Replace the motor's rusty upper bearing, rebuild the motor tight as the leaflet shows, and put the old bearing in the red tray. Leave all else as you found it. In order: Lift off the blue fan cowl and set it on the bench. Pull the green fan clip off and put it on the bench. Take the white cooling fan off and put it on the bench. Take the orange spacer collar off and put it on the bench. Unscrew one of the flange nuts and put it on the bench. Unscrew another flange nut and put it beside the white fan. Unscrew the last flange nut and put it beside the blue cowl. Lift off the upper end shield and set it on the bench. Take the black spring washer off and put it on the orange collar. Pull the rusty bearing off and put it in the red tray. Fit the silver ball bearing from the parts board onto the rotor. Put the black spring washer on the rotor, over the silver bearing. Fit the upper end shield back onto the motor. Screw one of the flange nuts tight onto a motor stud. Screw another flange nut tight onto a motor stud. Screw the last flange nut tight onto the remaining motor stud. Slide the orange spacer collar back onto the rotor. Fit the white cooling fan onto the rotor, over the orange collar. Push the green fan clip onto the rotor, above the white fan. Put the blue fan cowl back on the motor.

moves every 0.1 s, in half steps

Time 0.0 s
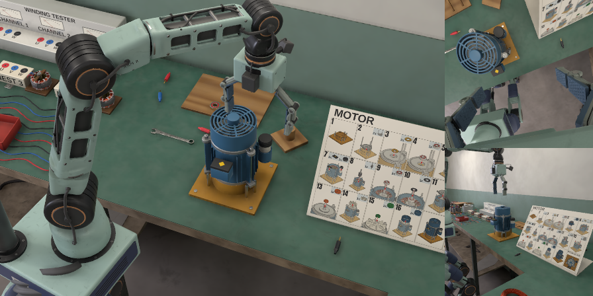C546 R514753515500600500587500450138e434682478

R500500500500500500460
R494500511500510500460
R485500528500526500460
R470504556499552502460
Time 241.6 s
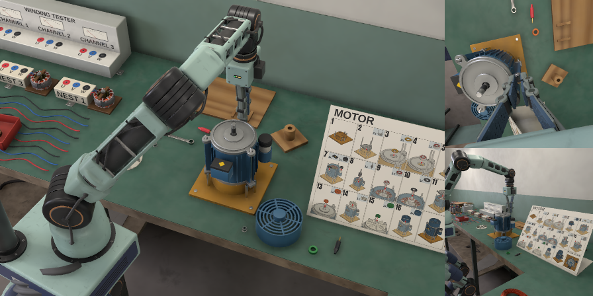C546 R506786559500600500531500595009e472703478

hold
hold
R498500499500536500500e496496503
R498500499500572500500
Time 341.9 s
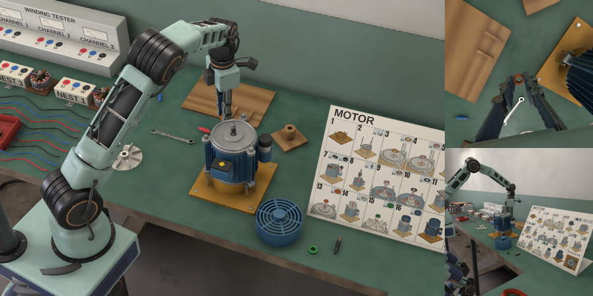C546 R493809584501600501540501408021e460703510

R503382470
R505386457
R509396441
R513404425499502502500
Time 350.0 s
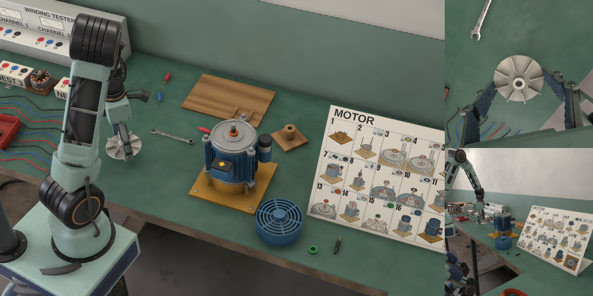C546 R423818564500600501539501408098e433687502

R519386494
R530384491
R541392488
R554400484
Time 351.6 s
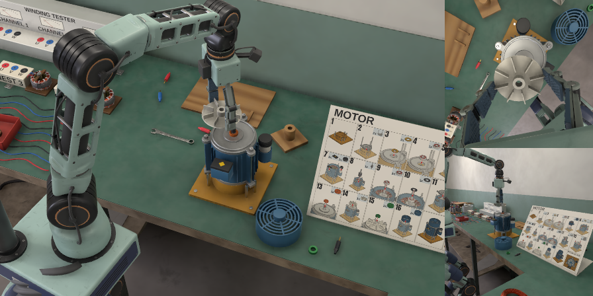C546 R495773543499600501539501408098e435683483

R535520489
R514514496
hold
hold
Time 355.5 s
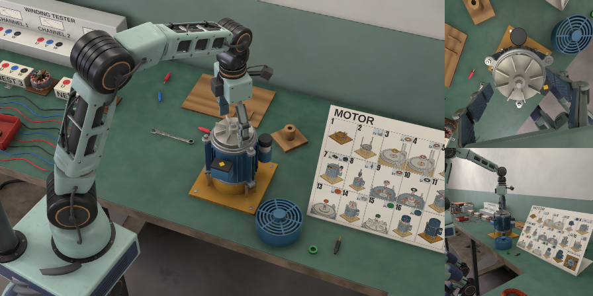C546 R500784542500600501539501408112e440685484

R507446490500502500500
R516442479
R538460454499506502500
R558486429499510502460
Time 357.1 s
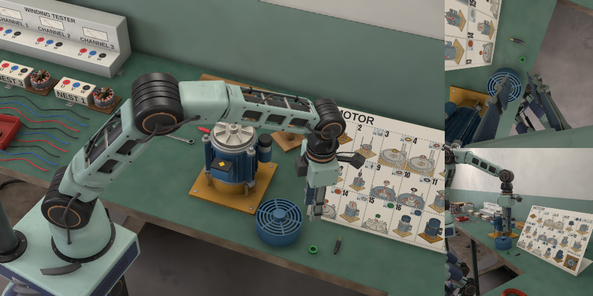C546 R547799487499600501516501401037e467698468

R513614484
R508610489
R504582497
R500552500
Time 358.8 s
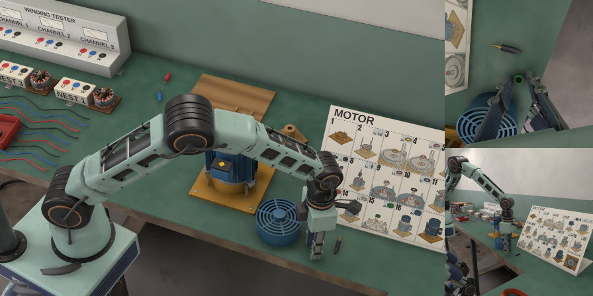C546 R549832484500600500515500401025e480710468

hold
hold
hold
hold
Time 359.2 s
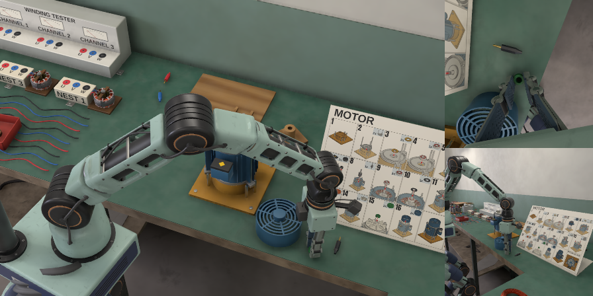C546 R549832484500600500515500401020e480710468

hold
R500480500
R500454500e482482491
R498418504
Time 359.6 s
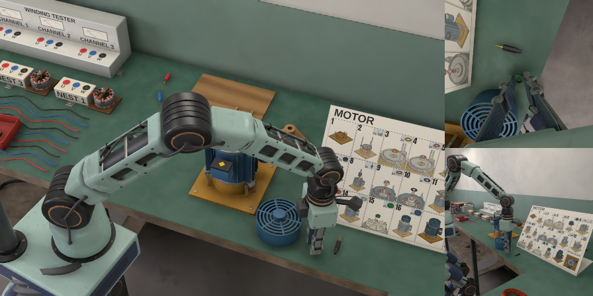C546 R549827484501600500515500401020e477708467

R494392506
R491378513
R483380518
R475384530
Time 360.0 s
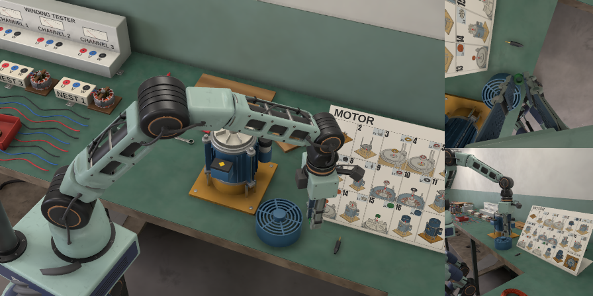C546 R547801486501600500515500401020e467698469

R467388541
R456398556
R446412567
R436432577501502503500
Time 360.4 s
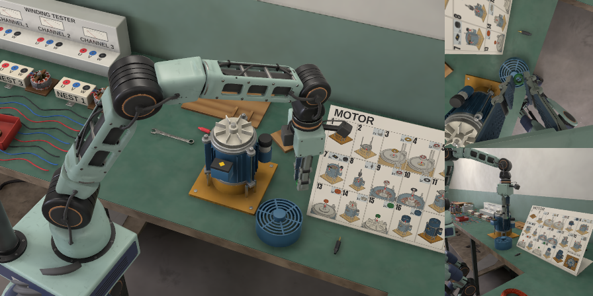C546 R537779498501600500515500401020e454690473

R430448585
R426468592e453480516
R422482595
R422492595
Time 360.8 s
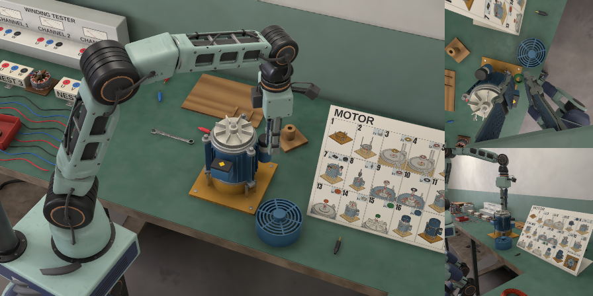C546 R521771517500600500514500401020e444685478

R421498596
R421502596
R429504587
R452512560
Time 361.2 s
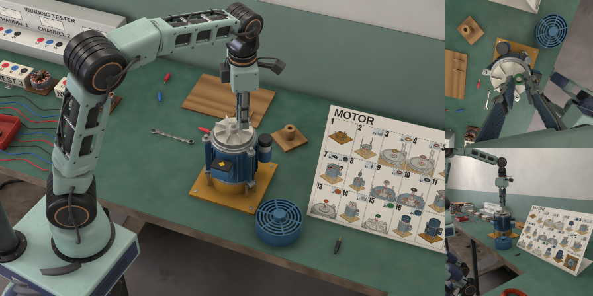C546 R504771538500600500514500401020e438684482

R473520533
R491516513
hold
hold
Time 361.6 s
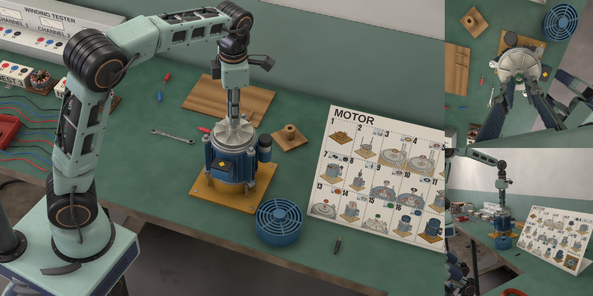C546 R500774542500600501514501401020e438684484

hold
hold
R501508498
R501516498
R500520500
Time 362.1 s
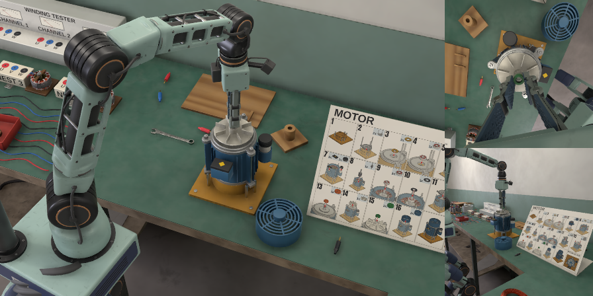C546 R500776542499600501514501401020e438684484

R500516500
R500516500
R500514500
R500508500
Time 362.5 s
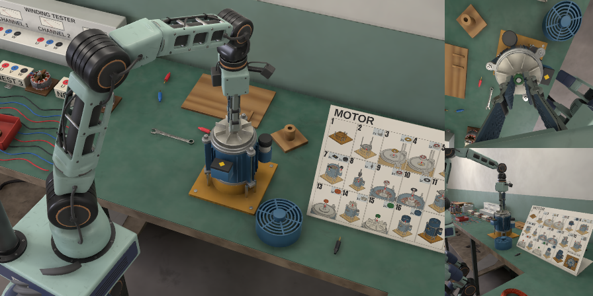C546 R500779542500600501514501401020e439684484

hold
hold
R500512500
R500522500
R500530500
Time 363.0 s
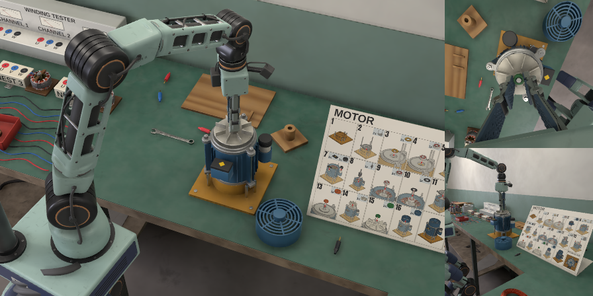C546 R500779542500600501514501401020e439684484

R500538500
hold
R500536500
hold
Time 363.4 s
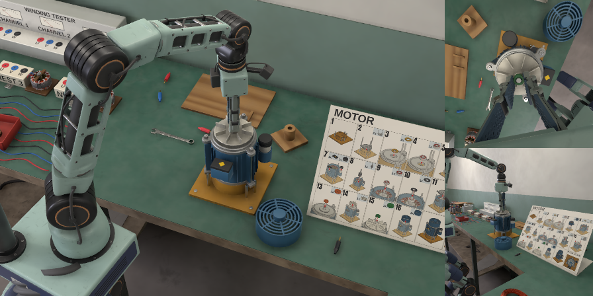C546 R500779542501600501514501401020e439684484

R500534500
R500526500
R500516500499498502490
R500506500
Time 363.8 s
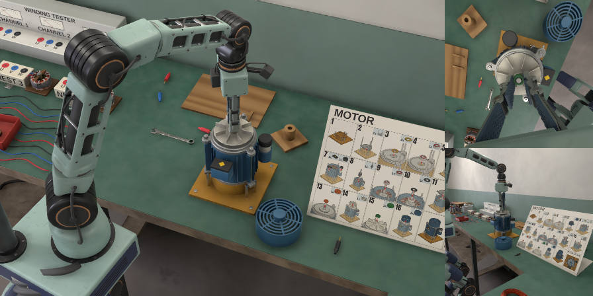C546 R500779542501600501515501401020e438684484

R500498500499500502500
R500496500
hold
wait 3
R500498500
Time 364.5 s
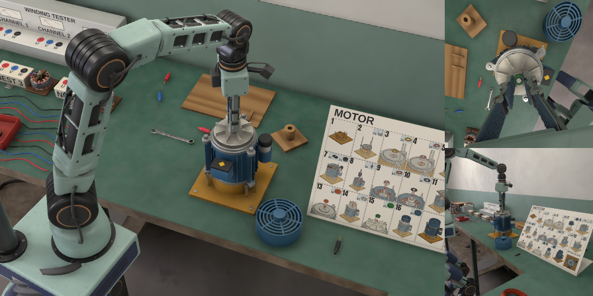C546 R500779542500600500515500401020e438684484

R500500500500500500518
hold
hold
hold
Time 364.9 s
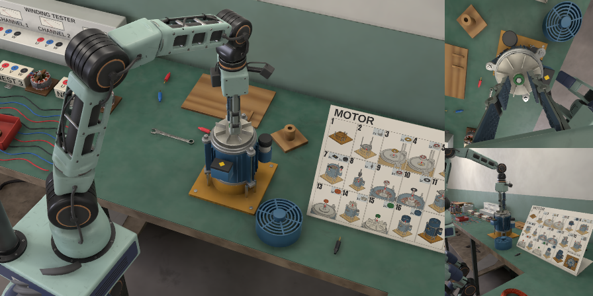C546 R500779542500600500515500401038e438684484

R500498500
R500484500
R503470495
R515470476
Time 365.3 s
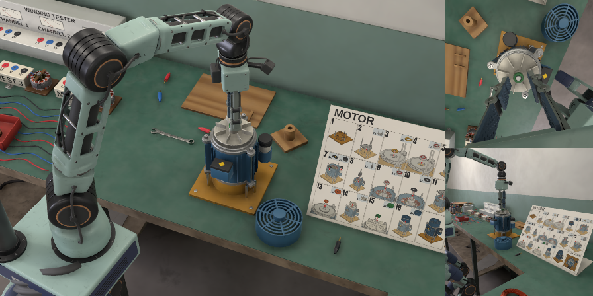C546 R501775541500600500515500401038e437684484

R531478455
R549488429
R561498410500500500506e516502474
R565512403
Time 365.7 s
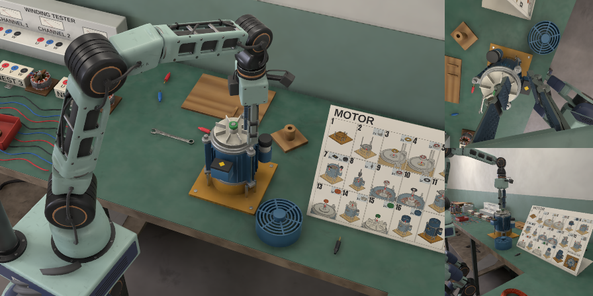C546 R512773525500600501515501401041e438684480

R563526407
R560548414
R551570425
R539590439
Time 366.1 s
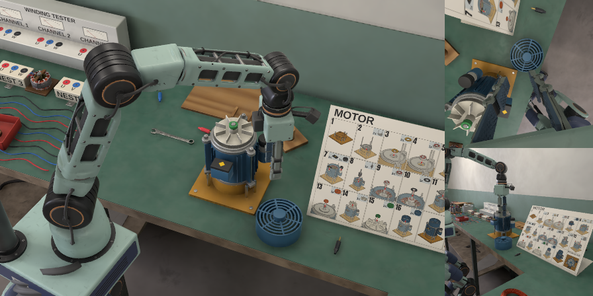C546 R525785507500600501515501401044e446686476

R530602457
R519610474
R511608483
R506580494
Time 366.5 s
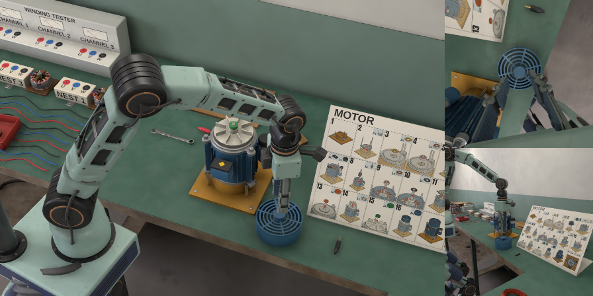C546 R528808501500600501515501401044e457692474

R501554498e525516495
R498526499500500500500
R500506500
hold
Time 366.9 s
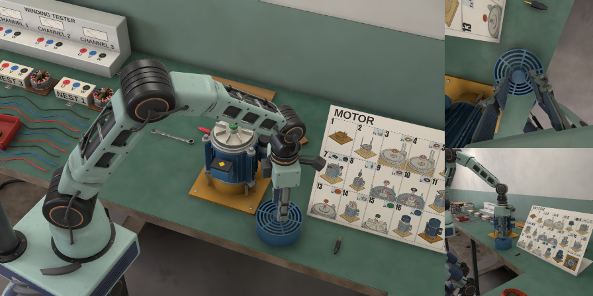C546 R528813501500600501515501401044e461694474

hold
R500514500
R500528500
R500530500
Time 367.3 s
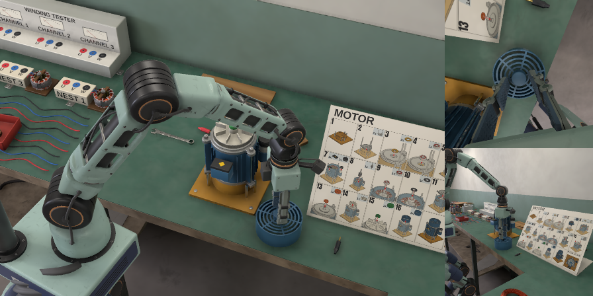C546 R529817501500600501515501401044e462695474

R500522500
R498512499
R498504499500500500476
R500500500
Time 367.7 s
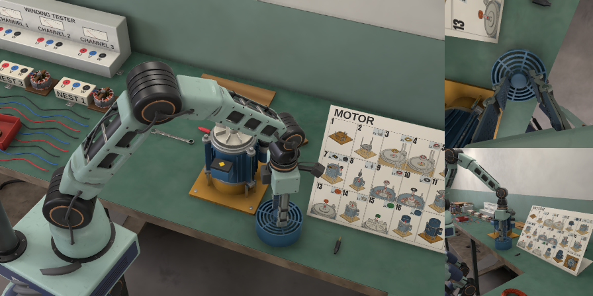C546 R528819501500600500515500401040e464696474

hold
hold
hold
hold
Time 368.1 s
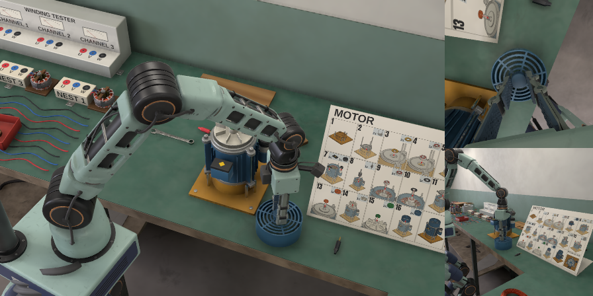C546 R528819501500600501515501401030e464696474

hold
hold
R500482500
R500458500
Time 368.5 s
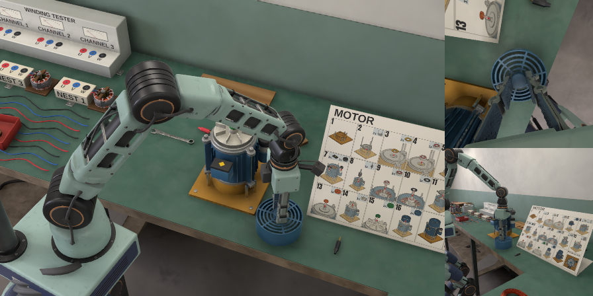C546 R529817501500600501515501401030e463696474

R500424500
R500398500
R498384504
R496382507
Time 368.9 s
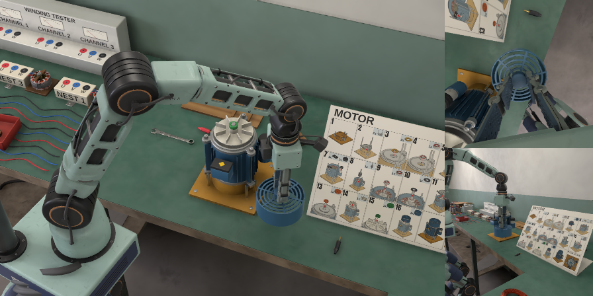C546 R528794502500600501515501401030e454690474

R490382515
R482386525
R475394539
R466404552
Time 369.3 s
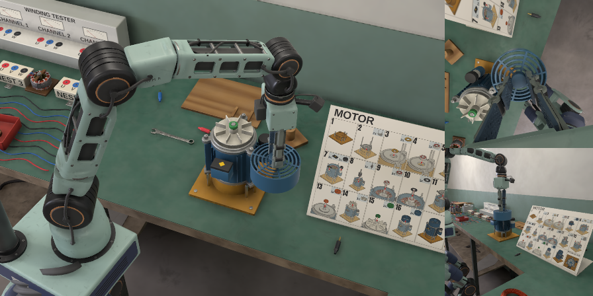C546 R524770508500600501515501401030e444685476

R454422569500502500500
R445440582
R440462591
R437480593e484496512
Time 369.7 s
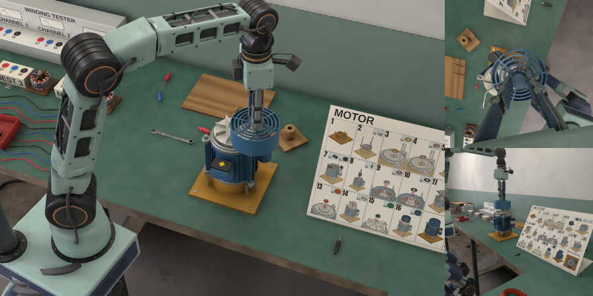C546 R511758527500600500514500401030e437683480

R438494591
R443502581
R460514558
R482520529
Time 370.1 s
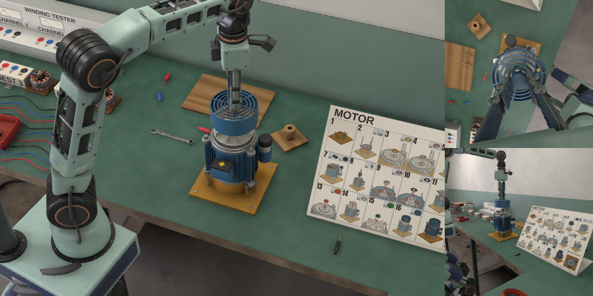C546 R500760542500600500514500401030e435683482

R495516509
hold
hold
hold
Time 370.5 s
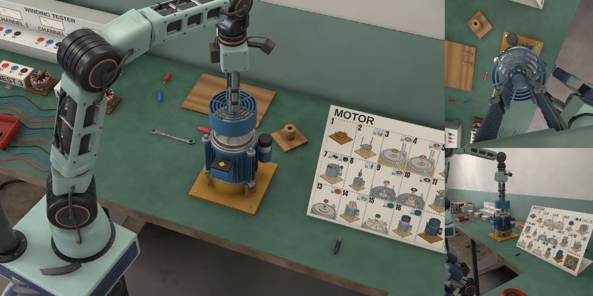C546 R500761542500600501514501401030e435683483

R501512498
R500524500500498500500
R500534500
R500540500
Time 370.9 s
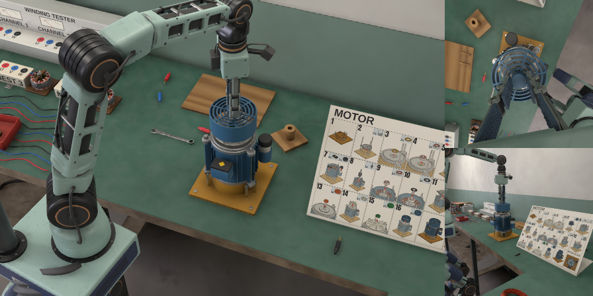C546 R500767542500600501515501401030e436683483

R500538500
R500530500
R500522500
R500516500
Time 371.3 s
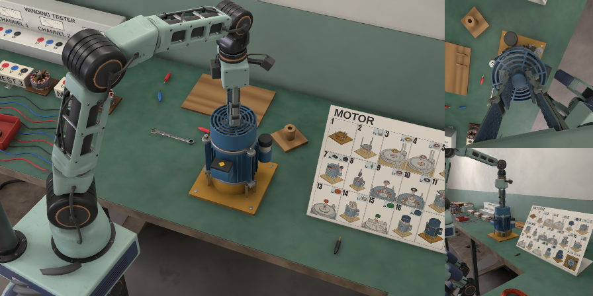C546 R500773542500600501515501401030e437684483

R498508499
hold
R500502500
hold
R500504500
R500512500
R500520500
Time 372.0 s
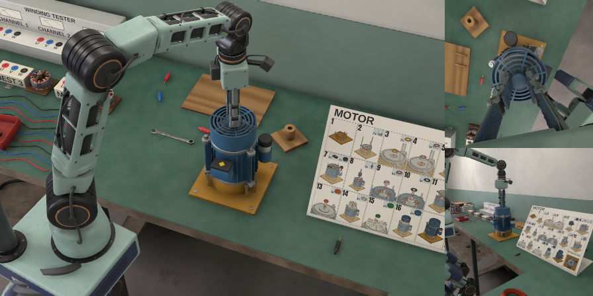C546 R500774542500600501515501401030e437684483

R500530500
R500538500
hold
R500538500
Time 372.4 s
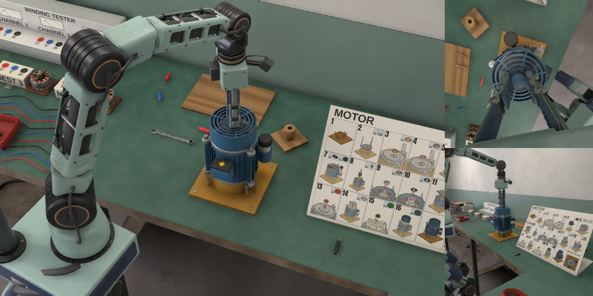C546 R500774542501600501515501401030e437684483

hold
R500536500
R500528500
R500518500
R500508500
R500500500
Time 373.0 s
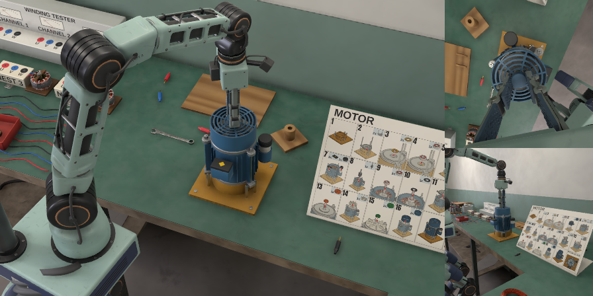C546 R500774542501600501515501401030e437684483

R500498500
hold
hold
R500498500500500500514
hold
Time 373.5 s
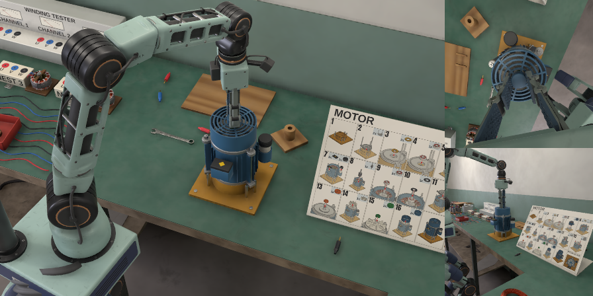C546 R500774542500600501515501401033e437684483

hold
hold
hold
hold
R500492500
